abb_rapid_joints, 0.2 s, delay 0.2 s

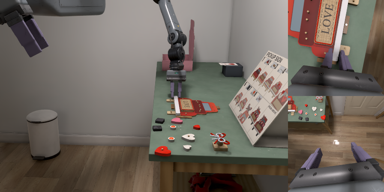R joints 44 111 -45 133 -54 16 -99, 353 -401 361, 32 30 -90, 70 -71 1, 94. L joints 25 85 -81 108 -21 -3 -138, 280 406 27, 20 -32 -93, -85 -53 0, 24. Torso joints 688. Camera 953 -817 456, -55 78 -30, 82 58 0
T_ROB_R: MoveAbsJ [44.1,110.7,-45.1,133.2,-54.3,16.1,-99.1], vmax, fine, tool0;
T_ROB_R: g_MoveTo 94.0;
T_ROB_L: MoveAbsJ [24.7,84.8,-80.6,107.6,-20.9,-3.0,-138.3], vmax, fine, tool0;
T_ROB_L: g_MoveTo 24.0;
Set_torso [688.3];

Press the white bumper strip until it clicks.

T_ROB_R: MoveAbsJ [44.1,110.7,-45.0,133.1,-54.3,16.2,-99.1], vmax, fine, tool0;
T_ROB_L: MoveAbsJ [25.4,86.0,-79.7,109.9,-22.5,-3.9,-137.1], vmax, fine, tool0;
T_ROB_L: g_MoveTo 19.0;
